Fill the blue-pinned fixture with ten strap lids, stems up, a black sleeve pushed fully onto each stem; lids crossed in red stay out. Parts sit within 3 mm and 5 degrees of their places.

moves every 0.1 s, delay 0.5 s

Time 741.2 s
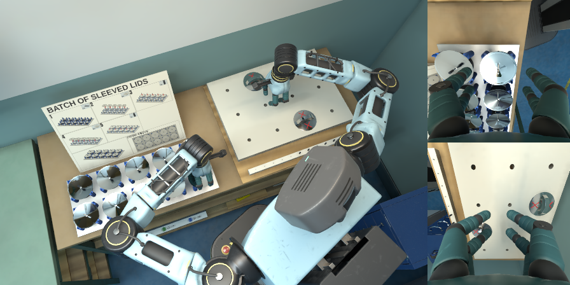C569 R553762394500600500465500594025t518479631i519521631m481521631r481479631e627725381 L490781330499600499534500406089t519552631i519448631m481447631r481552631e445723269

B495496475
B492495461
B489494449
B487492440
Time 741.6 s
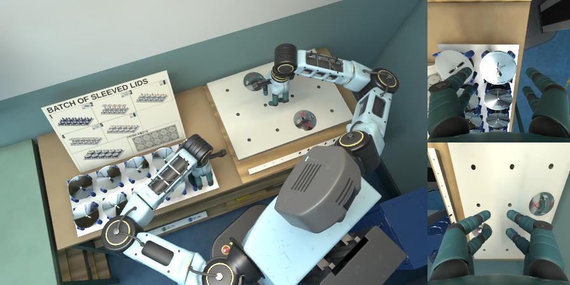C569 R554762394500600500465500594025t518479631i519521631m481521632r481479631e627725381 L490781331499600499534499406089t519552631i519448631m481447631r481552631e445723269

B486491432
B484491426
B483491423
B483491424
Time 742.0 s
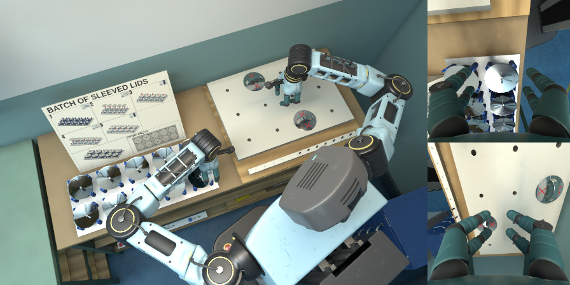C569 R570762393500600500475500597025t518479631i519521631m481521632r481479631e642725372 L500781337499600499523499403089t519552631i519448631m481447631r481552631e449723281

B484491426
B485491430
B487492438
B489493448
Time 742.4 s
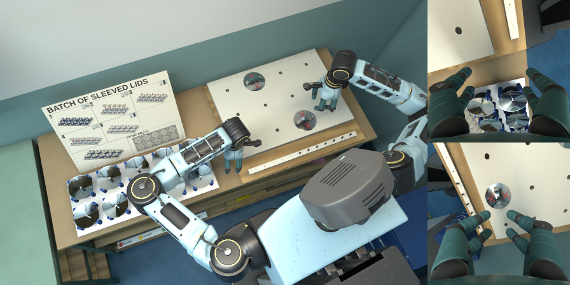C569 R604762386500600500496500600025t518479631i519521631m481521631r481479631e669725350 L523781346499600499502499400089t519552631i519448631m481447631r481552631e461723302

B491495459
B494496471
B497498485
hold
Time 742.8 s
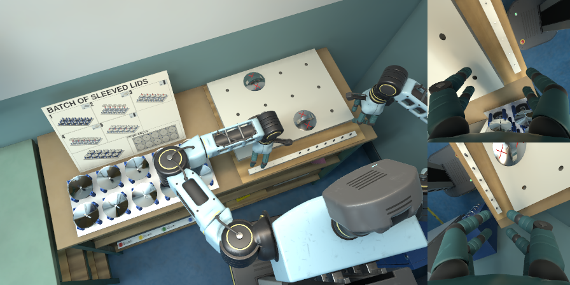C569 R634762373500600500516500599025t518479631i519521631m481521632r481479631e690725325 L546781350499600500482499402089t519552631i519448631m481447631r481552631e477723319

hold
hold
hold
hold
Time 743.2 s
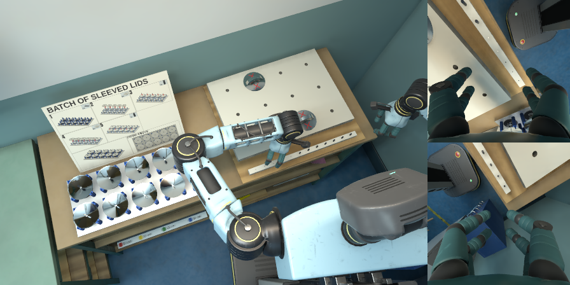C569 R646762365500600500525500597025t518479631i519521631m481521631r481479631e698726312 L557781350499600500473499404089t519552631i519448631m481447631r481552631e485723326

hold
hold
L500500500500501500500t500498500i500501500m500502500r500499500
L508502502500505500500t500487500i500512500m500513500r500488500
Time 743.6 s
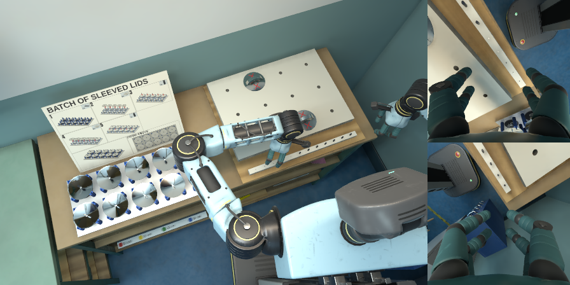C569 R645762365500600500525500597025t518479631i519521631m481521632r481479631e698725312 L557781350499600500473499404089t519552631i519448631m481447631r481552631e485723326

L518504504500510500500
L532507508500517499500t500487500i500511500m500512500r500488500
L543510512500523499500t500488500i500511500m500512500r500488500
L549515514500526499500t500488500i500512500m500512500r500488500
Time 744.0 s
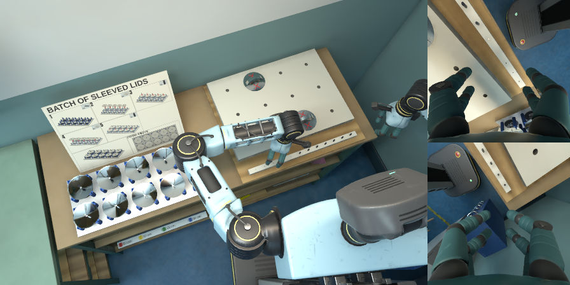C569 R645762365500600500525500597025t518479631i519521631m481521632r481479631e698725312 L557781350499600500473499404088t519552631i519448631m481448631r481552631e485723326

L549521513501526499500t500488500i500512500m500512500r500488500
L537527509501520499500t500488500i500512500m500512500r500488500
L522528504501513499500t500488500i500512500m500512500r500488500
L509521501t500493500i500513500m500512500r500487500
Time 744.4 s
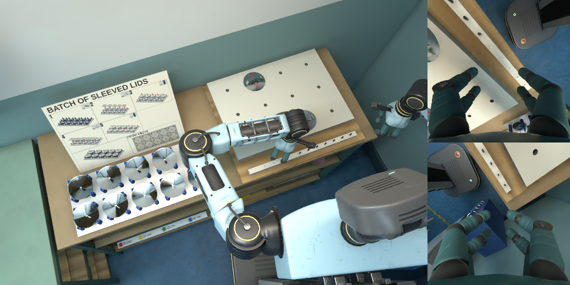C569 R645762365500600500525500597025t518479631i519521631m481521632r481479631e698725312 L565783353499600499458499409060t519536631i519461631m481462631r481539631e493724330

L502512500t500495500i500506500m500505500r500494500
Lt500497500i500506500m500505500r500494500
Li500504499m500504499r500496499
Lt500494498i500509497m500509497r500491497
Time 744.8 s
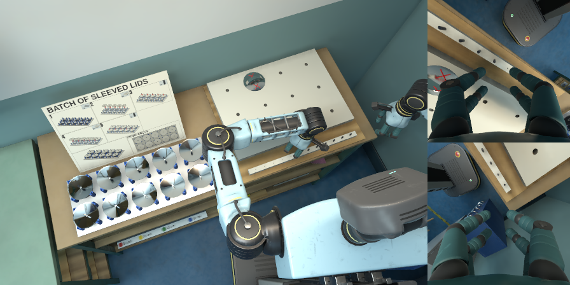C569 R646762365500600500525500597025t518479631i519521631m481521631r481479631e698725312 L577790356499600499439499421034t519523631i519473631m481474631r481527631e504726333

Lt500498499i500503499m500502499r500497499
L500502499t500501501i500500501m500500501r500501501
L500506499500500499500i500498501
L501509500t500502501r500502501
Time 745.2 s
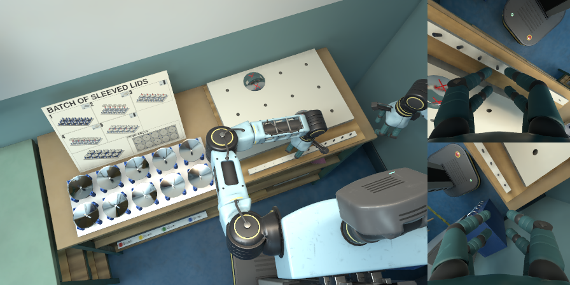C569 R645762365500600500525500597025t518479631i519521631m481521632r481479631e698725312 L579794357499600500436499423017t519516631i519483631m481483631r481516631e507729333

L500511500
L500509499
hold
hold
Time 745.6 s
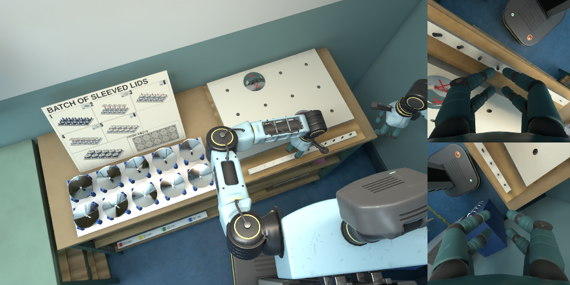C569 R646762365500600500525500597025t518479631i519521631m481521631r481479631e698725312 L579795357500600500437500423013t519515631i519486631m481485631r481514631e507729333

hold
hold
L499500500
hold
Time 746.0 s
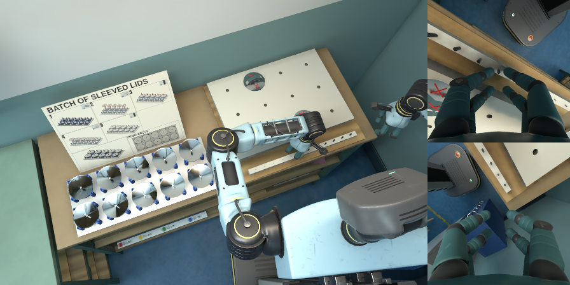C569 R646762365500600500525500597025t518479631i519521631m481521632r481479631e698725312 L579798357500600500436500423014t519515631i519485631m481485631r481515631e507731333

L498500500
Le499497501
hold
hold
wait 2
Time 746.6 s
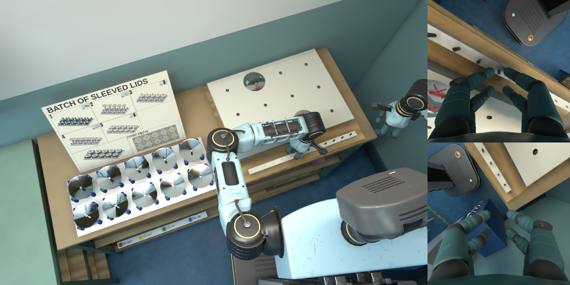C569 R646762365500600500525500597025t518479631i519521631m481521632r481479631e698725312 L579798357500600500437500423014t519515631i519485631m481485631r481515631e507731333

Lt500495500i500504500m500505500r500495500
hold
Lt500494500i500504500m500506500r500495500
Lt500494500i500504500m500506500r500495500
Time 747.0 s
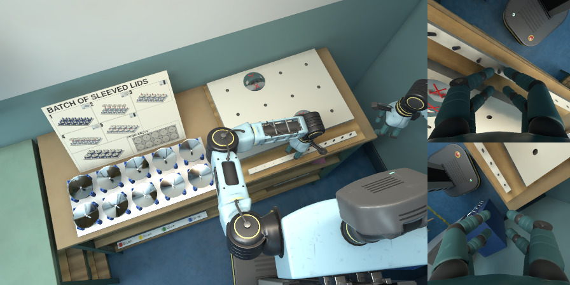C569 R645762365500600500525500597025t518479631i519521631m481521631r481479631e697726312 L579798357500600500436500423014t519515631i519485631m481485631r481515631e507730333

Lt500494500i500504500m500506500r500495500
Lt500499500i500499500m500505500r500495500
Lt500496498i500505498m500504498r500496498
Lt500492495i500513494m500511494r500489494
Lt500487493i500520490m500517489r500483490
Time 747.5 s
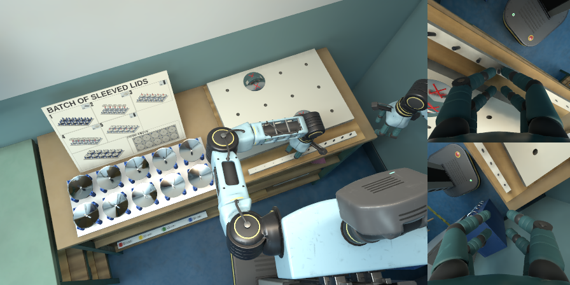C569 R645762365500600500525500597025t518479631i519521631m481521631r481479631e697726312 L579798357500600500436500423005t519510631i519489631m481490631r481510631e507730333

Lm500517490r500483490
Lm500517490
hold
hold
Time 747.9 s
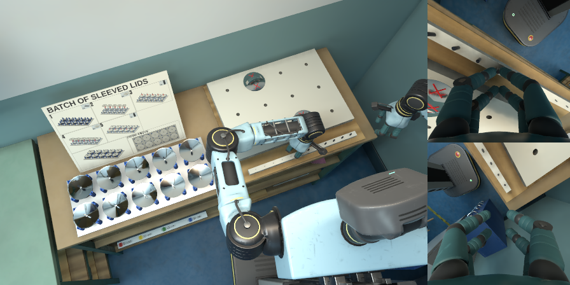C569 R645762365500600500525500597025t518479631i519521631m481521631r481479631e697726312 L579798357500600500436500423002t519508631i519489631m481494631r481507631e507730333

L500495499
L500491499
L500483499
L496476499
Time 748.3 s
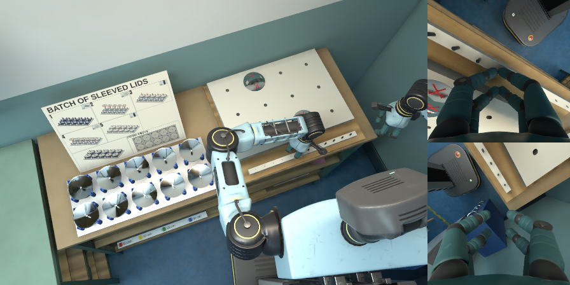C569 R645762365500600500525500597025t518479631i519521631m481521632r481479631e697726312 L579798357500600500436500423000t519507630i519491631m481495630r481506630e507730333

L483468497
L467465493
L446473489
L430484487500500500500e437486476
L421493486
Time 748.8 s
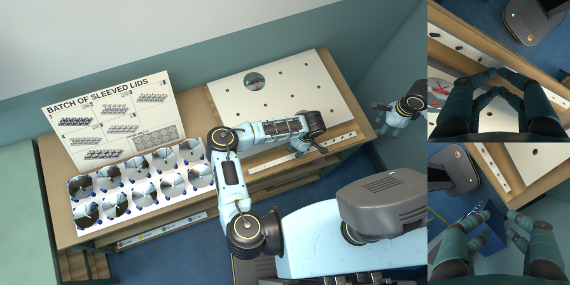C569 R646762365500600500525500597025t518479631i519521631m481521632r481479631e698726312 L579794357500600500437500423000t519507630i519491631m481495630r481506630e506728334

L417497485
L416498484
L415499483
L415499483
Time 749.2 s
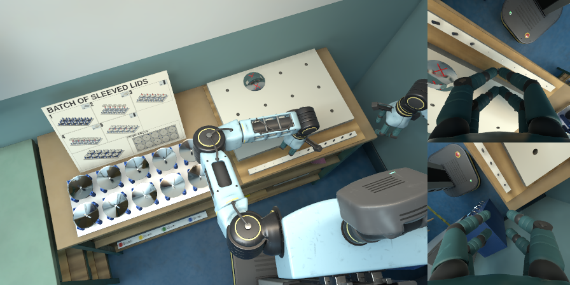C569 R646762365500600500525500597025t518479631i519521631m481521631r481479631e698726312 L565785355501600501436501423000t519507630i519491631m481495630r481506630e492724330

L416500482
L416500481
L416500479
L416499477
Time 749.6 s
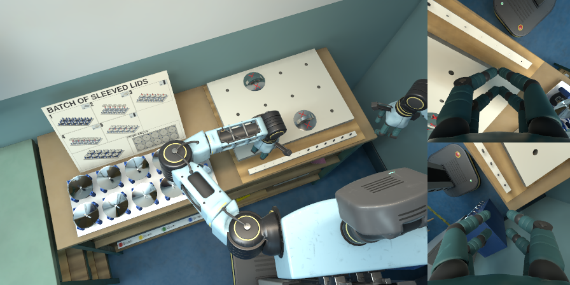C569 R645762365500600500525500597025t518479631i519521631m481521631r481479631e698725312 L539784351501600501437501423000t519507630i519491631m481495630r481506630e471721315

L417499476
L418499474
L418500473t500489495i500520490
L419499471
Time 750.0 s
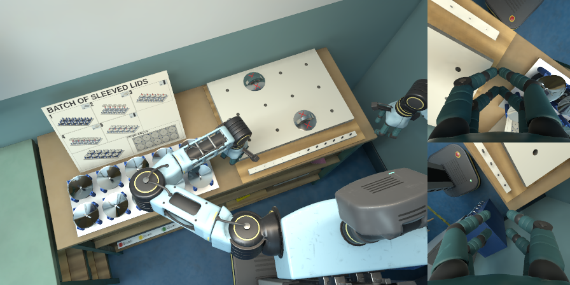C569 R645762365500600500525500597025t518479631i519521631m481521631r481479631e698725312 L513784345501600501437501423000t519507630i519491631m481495630r481506630e457717293

L420499470e503487448
L421499469e505489453
L421499468e507493460
L421499467
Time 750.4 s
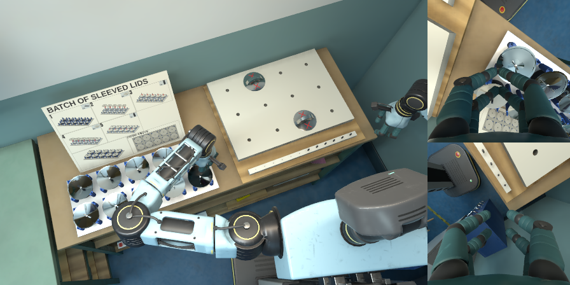C569 R645762365500600500525500597025t518479631i519521631m481521632r481479631e698725312 L487784338501600500436501423000t519507630i519491631m481495630r481506630e452711271

L422500467
L422500466
L422499466
L421499467
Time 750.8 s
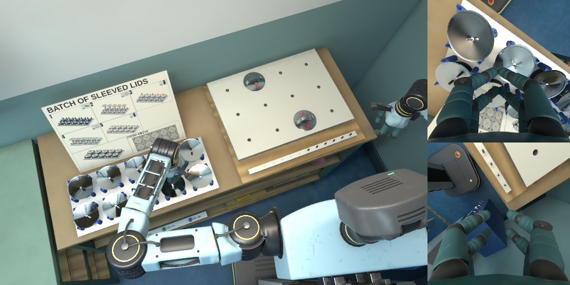C569 R645762365500600500525500597025t518479631i519521631m481521632r481479631e697726312 L461784328501600500436501423000t519507631i519491631m481495630r481506630e454707255

L422499467e499504501
L422499467
L422499467
L423499467
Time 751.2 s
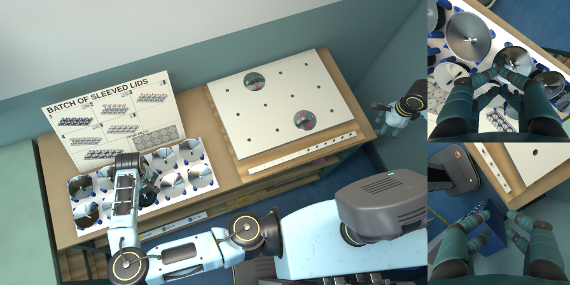C569 R645762365500600500525500597025t518479631i519521631m481521632r481479631e697726312 L436784318502600500436501423000t519507631i519491631m481495630r481506630e456705248

L426500469
L439504474
L455508481
L473507489
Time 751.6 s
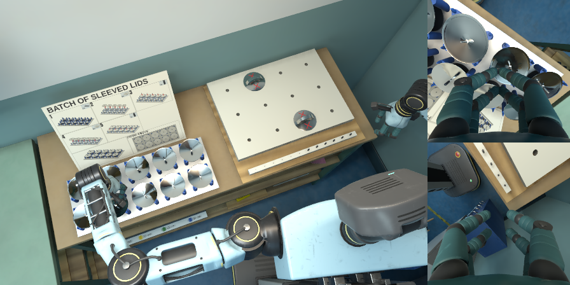C569 R645762365500600500525500597025t518479631i519521631m481521632r481479631e697726312 L411784307502600500436501423000t519507631i519491631m481495630r481506630e455706249

hold
hold
hold
hold
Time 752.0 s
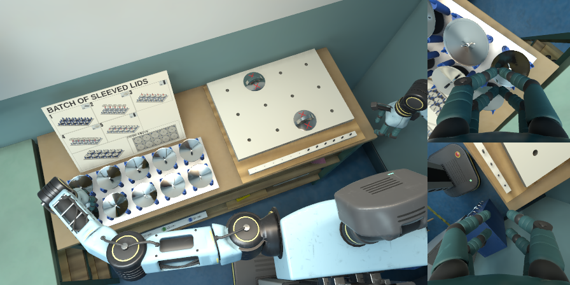C569 R645762365500600500525500597025t518479631i519521631m481521632r481479631e697726312 L390785298502600500437502423000t519507631i519491631m481495630r481506630e453709260

hold
hold
hold
L503499500
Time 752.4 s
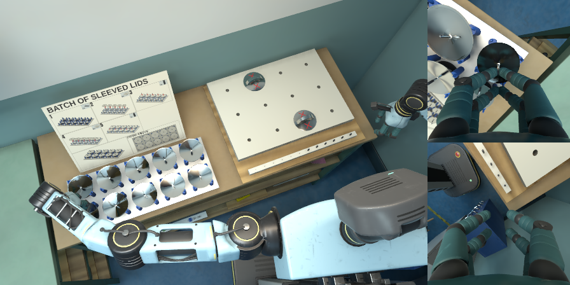C569 R645762365500600500525500597025t518479631i519521631m481521631r481479631e697726312 L387786297501600500437501423000t519507631i519491631m481495630r481506630e452710264

hold
hold
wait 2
L499501499
L498503500
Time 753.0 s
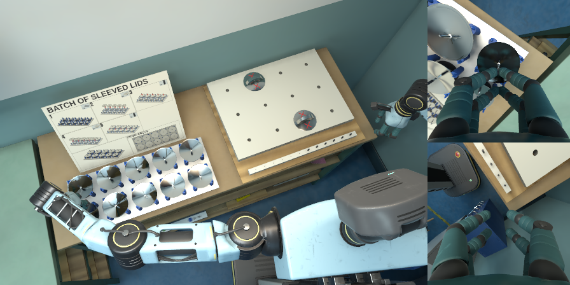C569 R645762365500600500525500597025t518479631i519521631m481521632r481479631e697726312 L387786297501600500437500423000t519507631i519491631m481495630r481506630e452710264

L498505500
L500506500
hold
L501502499
hold
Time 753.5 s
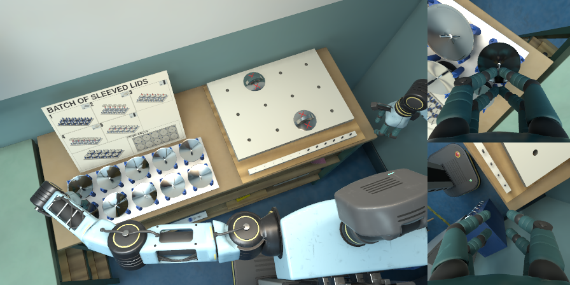C569 R645762365500600500525500597025t518479631i519521631m481521631r481479631e697726312 L387787297501600500436500423000t519507631i519491631m481495630r481506630e452711264

hold
hold
L501502499t500486493i500523486m500521488r500480488
L501505499t500479488i500533477m500530478r500470479
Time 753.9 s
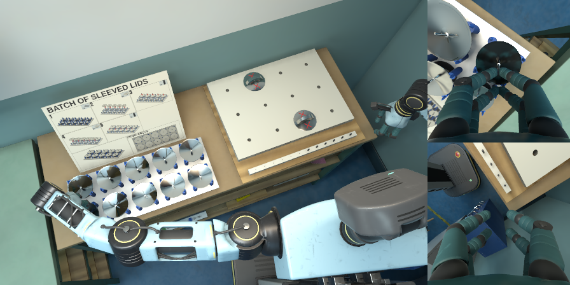C569 R645762365500600500525500597025t518479631i519521631m481521631r481479631e697726312 L386788298501600500437500423000t519507631i519491631m481495630r481506630e452711266

L501506499t500477486i500535474m500533475r500468476
L501507499r500468476
L501506500i500535474
L500506500
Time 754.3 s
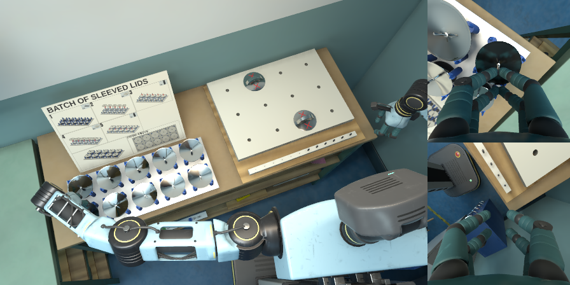C569 R645762365500600500525500597025t518479631i519521631m481521632r481479631e697726312 L386789298501600500437500423000t519507631i519491630m481495630r481506630e452711266

L500507500
L500508500
hold
hold
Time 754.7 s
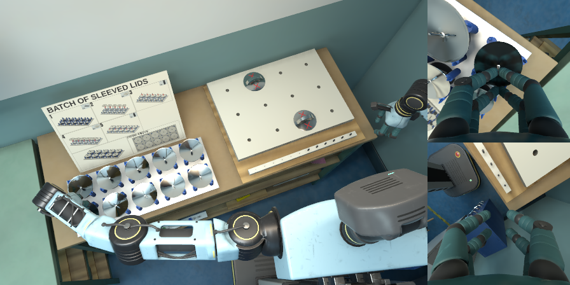C569 R645762365500600500525500597025t518479631i519521631m481521631r481479631e697726312 L386791298501600500437500423000t519506630i519492630m481496630r481505630e452712267

hold
hold
L500503500t500488495i500519490m500518490r500482490
L500501499t500499500i500499500m500499500r500499500
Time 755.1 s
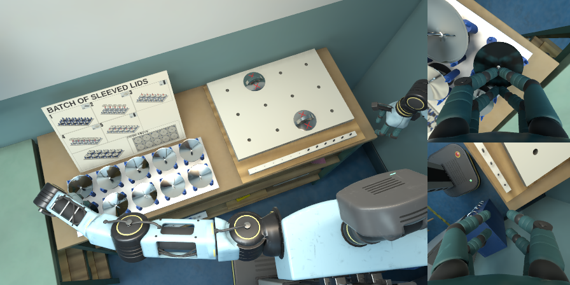C569 R646762365500600500525500597025t518479631i519521631m481521631r481479631e697726312 L386792298501600500437500423000t519506630i519492630m481496630r481505630e452713269

L500499499t500502500i500498500m500498500r500502500
L500495499t500504500i500496500m500496500r500504500
L501486499t500506500i500495500m500494500r500506500
L505479500t500506500i500493500m500494500r500506500
L521476506i500497500m500494500
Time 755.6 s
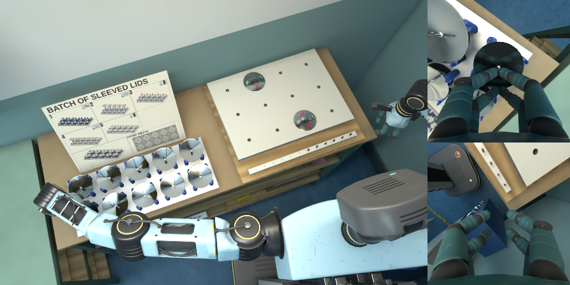C569 R645762365500600500525500597025t518479631i519521631m481521632r481479631e697726312 L386792298501600500437500423000t519507631i519491630m481495630r481506630e452713269

L540477514i500499501r500503501
L559483523i500501501r500502501e507489453
L572489528m500499501
L581495531r500501500
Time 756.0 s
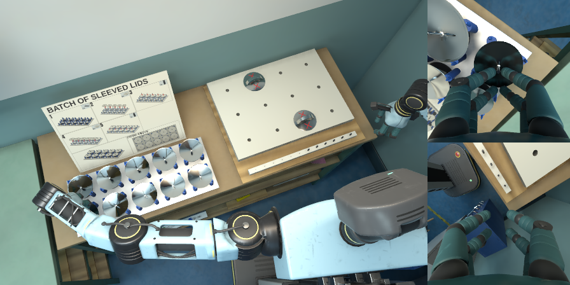C569 R645762365500600500525500597025t518479631i519521631m481521632r481479631e697726312 L386789298501600500437500423012t519513631i519486630m481489631r481511630e452711266

L584498532
L585499532
L585500532
L586500532
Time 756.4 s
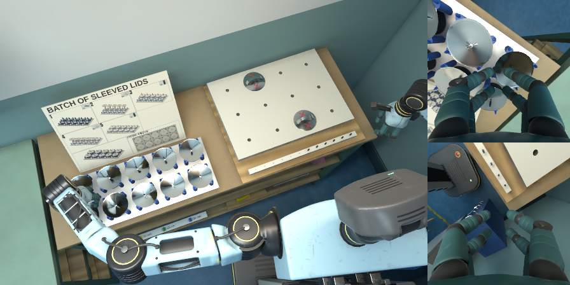C569 R645762365500600500525500597025t518479631i519521631m481521631r481479631e697726312 L401784304500600500437500423014t519515631i519485631m481485631r481514631e454707252

L586500532e496504511
L586500531
L585500531
L585501531
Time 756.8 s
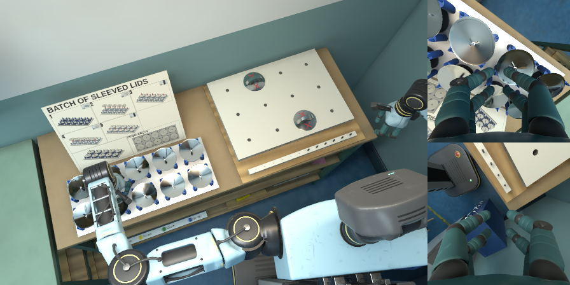C569 R645762365500600500525500597025t518479631i519521631m481521631r481479631e697726312 L427783315499600500437499423014t519515631i519485631m481485631r481515631e456705247

L586501530
L586501529
L587501527
L587501526
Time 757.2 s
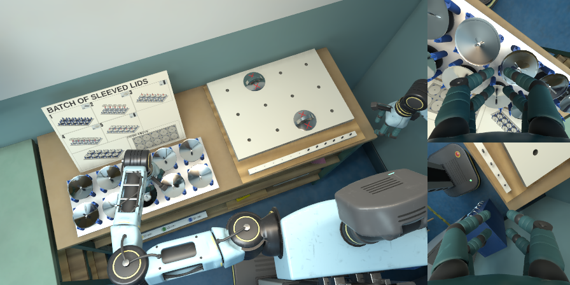C569 R645762365500600500525500597025t518479631i519521631m481521631r481479631e697726312 L454783325499600500437499423014t519515631i519485631m481485631r481515631e454707252

L587501525e507515570
L588501524e514513575
L587501523e523513578
L587501521
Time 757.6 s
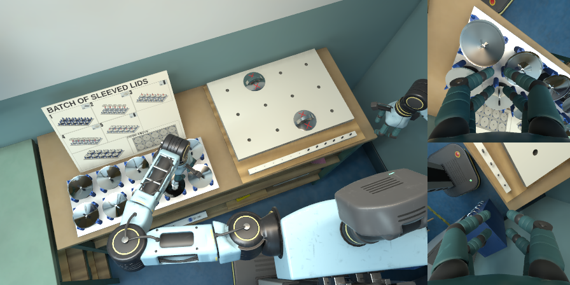C569 R645762365500600500525500597025t518479631i519521631m481521632r481479631e697726312 L480784335499600500437499423014t519515631i519485631m481485631r481515631e452710266

L588501520
L589501518
L589501517
L589502516
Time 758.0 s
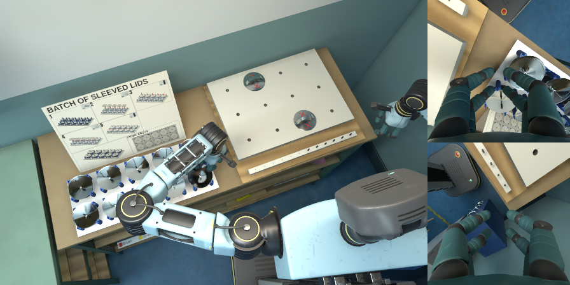C569 R645762365500600500525500597025t518479631i519521631m481521631r481479631e697726312 L508784344500600500437500423014t519515631i519485631m481485631r481515631e455715290

L589502516e569510555
L589502515501500499500
L589502515
L588504515
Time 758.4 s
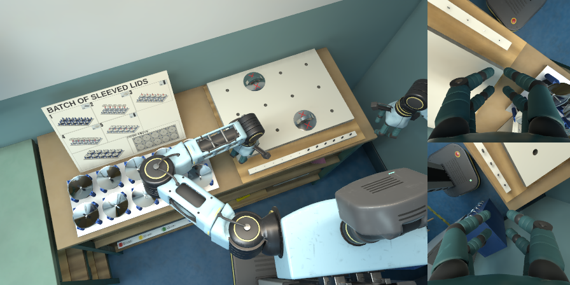C569 R645762365500600500525500597025t518479631i519521631m481521631r481479631e697726312 L535784350500600499437499423014t519515631i519485631m481485631r481515631e469720313

L583508514
L564518510
L541527506
L520524502
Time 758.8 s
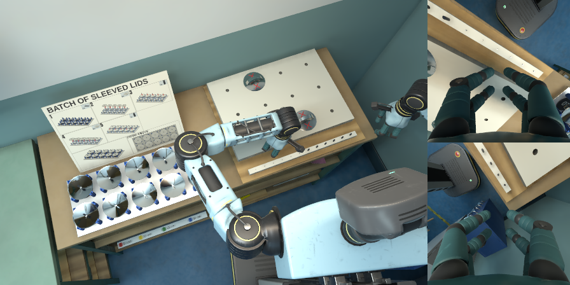C569 R645762365500600500525500597025t518479631i519521631m481521632r481479631e698725312 L563785356499600499437499423014t519515631i519485631m481485631r481515631e492723330

hold
L502506499
hold
hold
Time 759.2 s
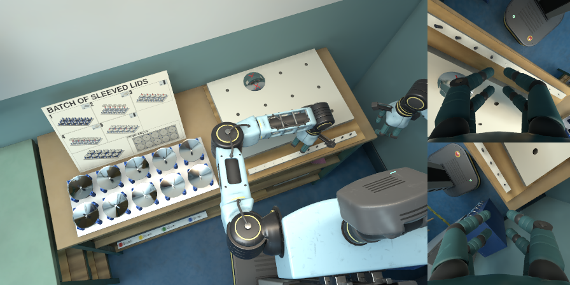C569 R646762365500600500525500597025t518479631i519521631m481521631r481479631e698725312 L586790360499600499437499423014t519515631i519485631m481485631r481515631e514727335

hold
hold
hold
L497500499e499497501
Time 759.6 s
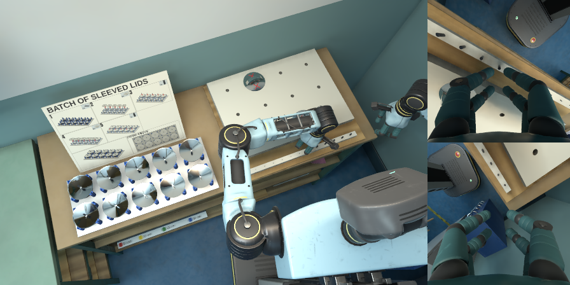C569 R645762365500600500525500597025t518479631i519521631m481521632r481479631e697725312 L588794360500600500437500423014t519515631i519485631m481485631r481515631e516728335

hold
hold
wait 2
L499504498
L499508498
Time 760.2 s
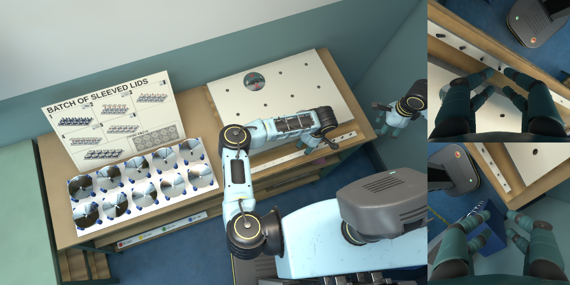C569 R645762365500600500525500597025t518479631i519521631m481521631r481479631e698725312 L588794360500600500437500423014t519515631i519485631m481485631r481515631e516728335

L499511498
L499511499
hold
L499504499
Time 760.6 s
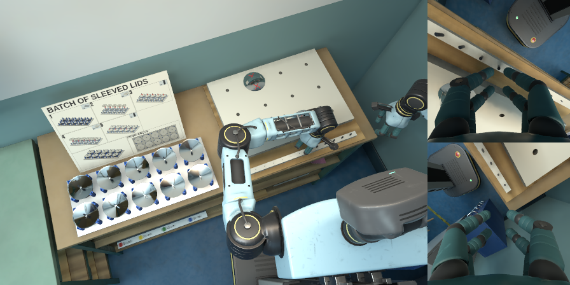C569 R646762365500600500525500597025t518479631i519521631m481521631r481479631e698726312 L587794360500600500437500423014t519515631i519485631m481485631r481515631e515728335

hold
hold
hold
Lt500496501i500505500m500506500r500495500
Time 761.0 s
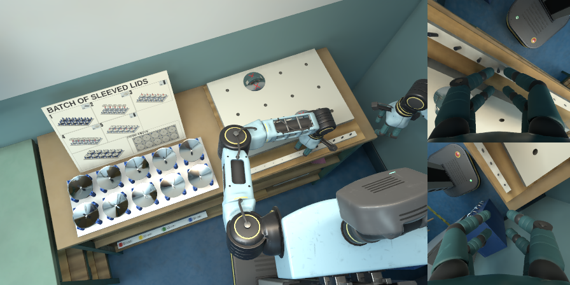C569 R645762365500600500525500597025t518479631i519521631m481521632r481479631e698726312 L587797360500600500437500423014t519515631i519485631m481485631r481515631e516729334

hold
Lt500495500i500505500m500506500r500495500
Lt500494500i500505500m500506500r500495500
Lt500494500i500505500m500506500r500495500
Lt500499500i500501500r500495500
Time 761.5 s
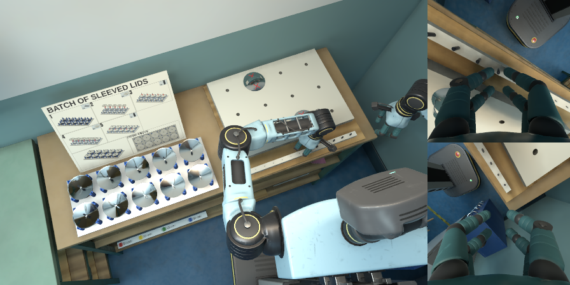C569 R646762365500600500525500597025t518479631i519521631m481521631r481479631e698726312 L587798360500600500437500423013t519515631i519486631m481486631r481514631e516730334

Lt500497498i500506497m500505497r500496498
Lt500492495i500513493m500511493r500489494
Lt500487493i500520489m500518489r500483490
Lt500487494m500518490r500482490
